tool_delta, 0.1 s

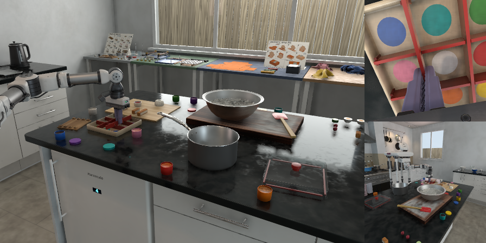R -306 521 1371, 0 100 -1, -86 0 52, 3. Base. Camera 557, 0 36 93, 100 0 0

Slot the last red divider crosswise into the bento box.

R500500491500499500497
